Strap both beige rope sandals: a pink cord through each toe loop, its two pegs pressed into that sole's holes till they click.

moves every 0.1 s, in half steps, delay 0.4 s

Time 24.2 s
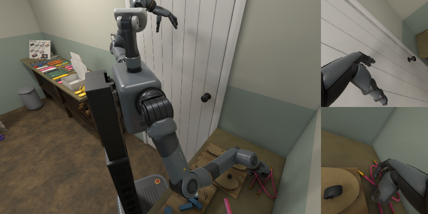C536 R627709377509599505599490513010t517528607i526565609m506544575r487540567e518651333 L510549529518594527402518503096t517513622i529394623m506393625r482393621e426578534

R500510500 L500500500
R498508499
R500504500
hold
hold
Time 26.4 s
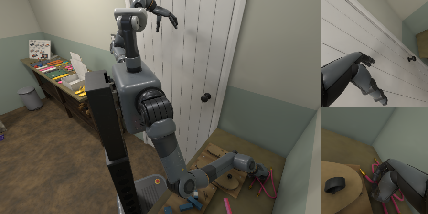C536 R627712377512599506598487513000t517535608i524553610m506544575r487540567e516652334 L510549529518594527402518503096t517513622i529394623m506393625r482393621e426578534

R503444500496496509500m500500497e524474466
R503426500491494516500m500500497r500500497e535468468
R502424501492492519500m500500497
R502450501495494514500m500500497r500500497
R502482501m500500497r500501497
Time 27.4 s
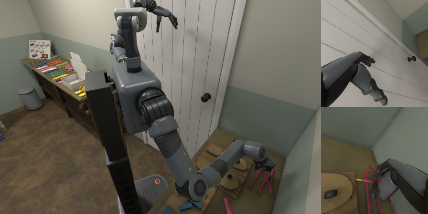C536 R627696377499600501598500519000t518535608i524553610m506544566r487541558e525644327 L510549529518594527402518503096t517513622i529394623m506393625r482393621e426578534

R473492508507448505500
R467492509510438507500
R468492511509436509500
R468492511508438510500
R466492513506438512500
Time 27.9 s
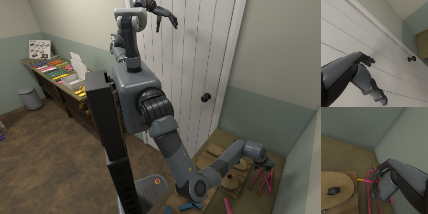C536 R623695378497600503592502539000t518535608i524553610m506545563r486542556e525640322 L510549529518594527402518503096t517513622i529394623m506393625r482393621e426578534

R466492513505438511500
R465492512504436512500
R464492514502436514500
R465494515501438513500
R466498513499438512500
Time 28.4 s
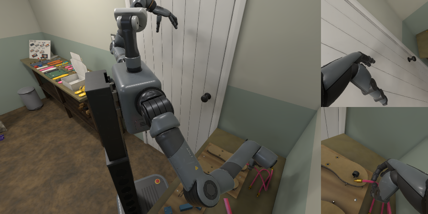C536 R615693381487599504559505580000t518535608i524553610m506545563r486543556e532629316 L510549529518594527402518503096t517513622i529394623m506393625r482393621e426578534

R469504513496436512500
R473512510495438511500
R475520512495438511500
R478526511495438511500
R481526509494446508500
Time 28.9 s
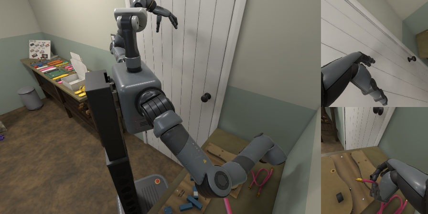C536 R604693384476597491497509600000t518535608i524553610m506545563r486543556e543627324 L510549529518594527402518503096t517513622i529394623m506393625r482393621e426578534

R489514505495470504500
hold
hold
hold
hold
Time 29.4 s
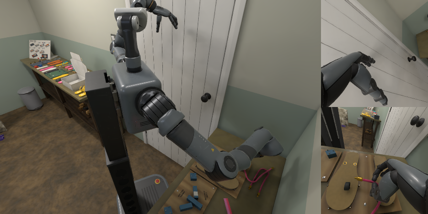C536 R599698386477594475450511586000t518535608i524553610m506545563r486543556e551628337 L510549529518594527402518503096t517513622i529394623m506393625r482393621e426578534

hold
R510510492
R516518484500498500500
R511512488
hold
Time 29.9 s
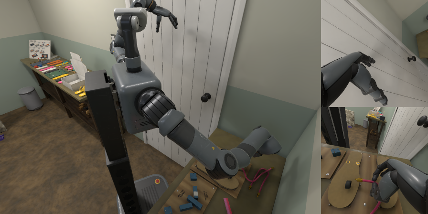C536 R599698386478594474449512586000t518535608i524553610m506545563r486543556e551628337 L510549529518594527402518503096t517513622i529394623m506393625r482393621e426578534

hold
hold
hold
hold
R496502492500498500500
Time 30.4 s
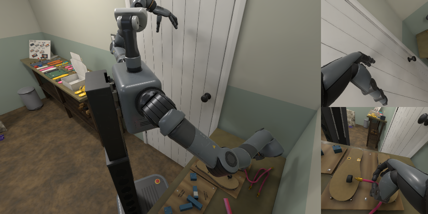C536 R601700384478594474449512585000t518535608i524553610m506545563r486543556e552628339 L510549529518594527402518503096t517513622i529394623m506393625r482393621e426578534

R490504486500496500500
R488504486
R485504487
R483504486
R485504487501500498500
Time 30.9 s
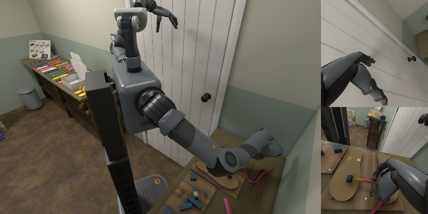C536 R601701383478594473448512585000t518535608i524553610m506545563r486543556e552629338 L510549529518594527402518503096t517513622i529394623m506393625r482393621e426578534

R484504484505500496500
R482502480508500496500
R479502481510500492500
R481502479514500488500
R479500478516500487500
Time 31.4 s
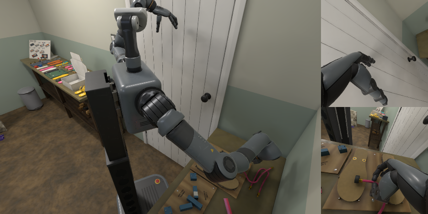C536 R596702379479594474447512584000t518535608i524553610m506545563r486543556e548629332 L510549529518594527402518503096t517513622i529394623m506393625r482393621e426578534

R481500479516500487500
R489500488510500492500
R498500496504500498500
hold
Rt500507497i499493496
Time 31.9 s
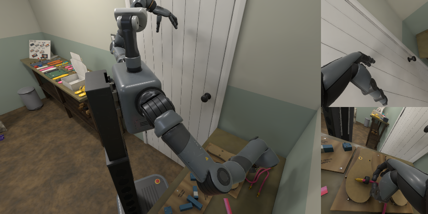C536 R591703374489598486448506585000t518535608i524553610m506545563r486543556e538628320 L510549529518594527402518503096t517513622i529394623m506393625r482393621e426578534

hold
hold
Rt500506497i499494496
hold
R500498500501500498500t500502498i500499498m500499504r500499503
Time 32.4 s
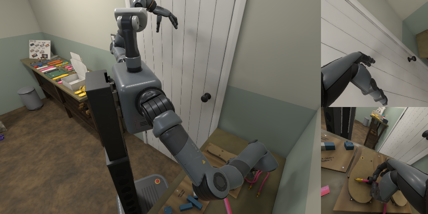C536 R591703373491599489448505585000t518535608i524553610m506545563r486543556e537628319 L510549529518594527402518503096t517513622i529394623m506393625r482393621e426578534

R498492499504500498500t500497499i501507499m500498507r500500506
R498482496509500494500t500494499i501510499m500500506r500498509
R496472495518500485500t500494500i501510499m500499508r500498507
R491468489530502475500m500500506r500499505
R485472482540504467500t500499500i500502500r500500502
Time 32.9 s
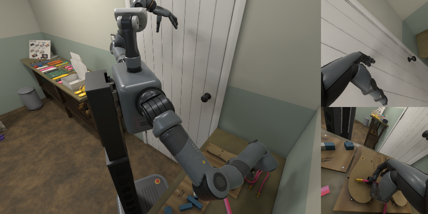C536 R591703373492599490448504585000t517535608i524553610m506544565r487542558e536628318 L510549529518594527402518503096t517513622i529394623m506393625r482393621e426578534

R482486477546504462500
R480504476546502462500
R483526479536502469500
R490538486522504479500
R496526495
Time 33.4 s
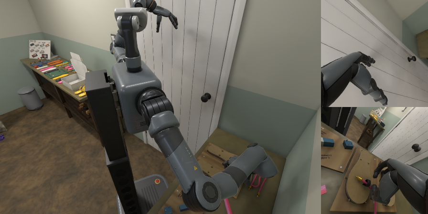C536 R588695371517596520449491586008t517529607i526564609m506543575r487541566e520625306 L510549529518594527402518503096t517513622i529394623m506393625r482393621e426578534

hold
R499500502500500500500
hold
R499502502498504503500
R501506506488514514500
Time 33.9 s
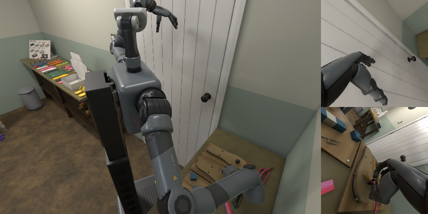C536 R587701368533587537448484584008t517529607i525564609m506543575r487541567e508629305 L510549529518594527402518503096t517513622i529394623m506393625r482393621e426578534

R501510508481524521500e519480491
R501512508481524521500
R500512507485520519500
R501514506489514512500
R500514503493508507500
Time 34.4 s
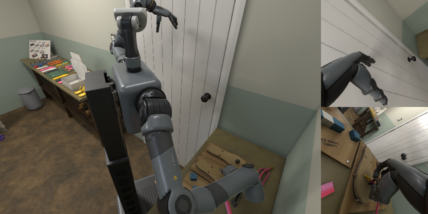C536 R586702369530591530456485588008t517529607i525564609m506543575r487541567e510627304 L510549529518594527402518503096t517513622i529394623m506393625r482393621e426578534

hold
hold
R501508498
Rm500501503
R500506497t500504500i500496500m500501502
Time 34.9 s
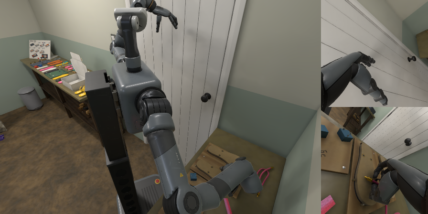C536 R586705370521597515470491595008t517529607i525564609m506543573r487541567e513626304 L509549529518594527402518503096t517513622i529394623m506393625r482393621e426578534

R498506496t500505500i500495500m500500502
Rm500500502
R497506498i500500501
Ri500501500
R498506496t500498500i500498499
Rt500500499i500495498m500500499r500500498
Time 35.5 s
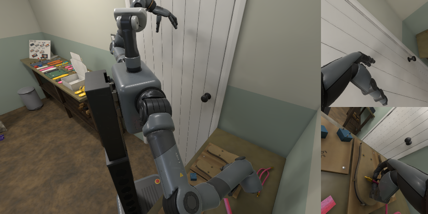C536 R586705370521597515471491595002t518533607i525560609m506544573r487541567e513626304 L510549529518594527402518503096t517513622i529394623m506393625r482393621e426578534

Rt500503498i499493497m500500497r500500497
hold
Rt501504499i500494498m500500497r500500497
Rt501503500m500500497r500500497
Rm500500497
R500500500t500504499i500496498m500500497r500500497
Rt500502499i500497499m500500497
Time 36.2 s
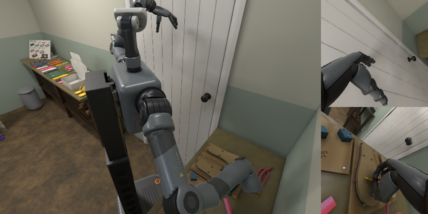C536 R586705370521597515470492595000t518536606i525555607m506544569r487541563e513626304 L510549529518594527402518503096t517513622i529394623m506393625r482393621e426578534

Rt500501500i500498500r500501497
Rm500500499r500501499
Rm500500501
Rt500502500m500500502r500500501
Ri500498499
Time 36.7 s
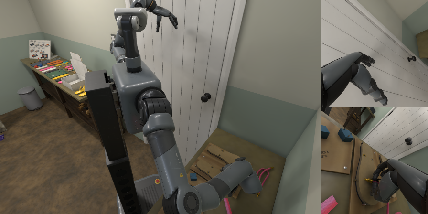C536 R586706369521597515470491595000t518536606i525554608m506544565r487541559e513626304 L510549529518594527402518503096t517513622i529394623m506393625r482393621e426578534

R492498490494504508500
R482494477489506516500m500500501r500500501
R472492473485510521500t500502499
R466490471487514522500i500497499
R456488472487516522500
R446486472488520521500
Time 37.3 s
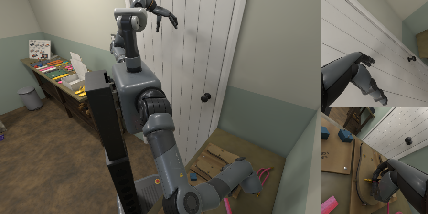C536 R584705368517598512473493596000t517536607i525554609m506544567r487541559e513624303 L510549529518594527402518503096t517513622i529394623m506393625r482393621e426578534

R433484470491524520500t501504499m500500499r500500499
R423486468492522519500i500496498
R416488466494520515500t501505498m500500498r500501498
R412488465495516514500t501506497i500495497m500501498r500501498e450438477
R410490464495514514500i500494497m500501498r500501498e449438482
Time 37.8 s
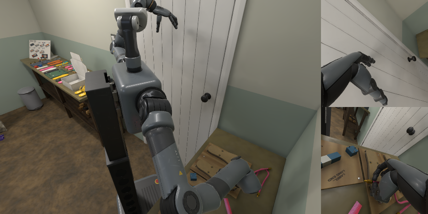C536 R572702359498600499489501599000t517536607i525554609m506544568r487541560e508614297 L510549529518594527402518503096t517513622i529394623m506393625r482393621e426578534

R410490464495514514500m500501498e445448488
R416492466496512512500e442452491
R423492468496512509500r500500499
R433494470498510506500
R441494473499508504500e425492509
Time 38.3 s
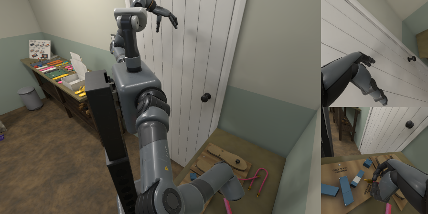C536 R547699350483598495506506600000t518536608i525554609m506545565r486543557e493598291 L510549529518594527402518503096t517513622i529394623m506393625r482393621e426578534

R462496481e440504509
R486500492t501507497
hold
hold
hold
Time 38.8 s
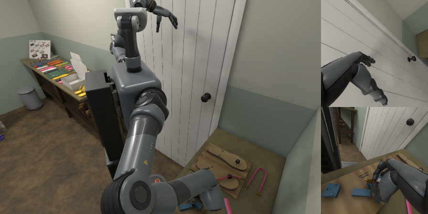C536 R528697342476597496515508599000t518536608i525553609m506545564r486543556e475592292 L510549529518594527402518503096t517513622i529394623m506393625r482393621e426578534

hold
R519500518500510497500e485530507
R541500536500522493500e483544510
R554502545500534490500
R557504547501542488500
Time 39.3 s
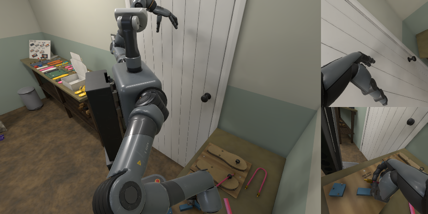C536 R528697342476597495514508599000t518536608i525554609m506545564r486543556e476593292 L510549529518594527402518503096t517513622i529394623m506393625r482393621e426578534

R560504550500550486500
R559504551497554483500e463564528
R555502551494552481500e444592551
R552502548489548478500e438606571
R548502543482540473500e436608595
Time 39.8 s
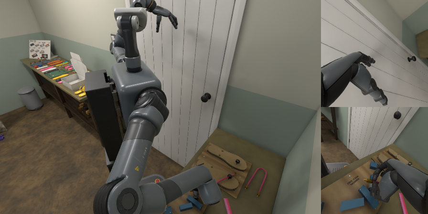C536 R540698352483598501542506590000t518536608i525553609m506545564r486543556e472603295 L510549529518594527402518503096t517513622i529394623m506393625r482393621e426578534

R541502539473534469500e437606617
R535504534465528466500e440592634
R530504531459522464500
R527502531456518465500e467552628
R526504533455516466500e494538586
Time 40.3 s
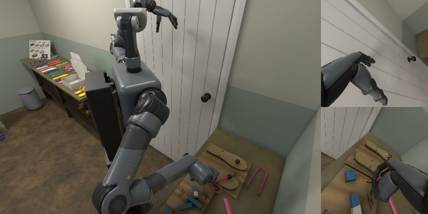C536 R556699365503600494577501563000t518537608i525554609m506545564r486543556e457631316 L510549529518594527402518503096t517513622i529394623m506393625r482393621e426578534

R527508531457514470500e519532550
R527510528462512474500e536532522
R517506517475506483500e527520507
Re510506500
hold
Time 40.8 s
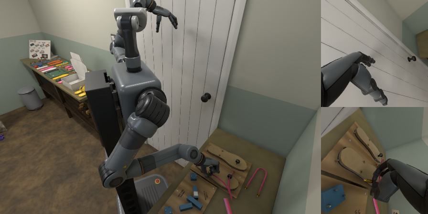C536 R565699372529585455588495547000t518537608i525554609m506545564r486543556e452645344 L510549529518594527402518503096t517513622i529394623m506393625r482393621e426578534

hold
hold
hold
hold
hold
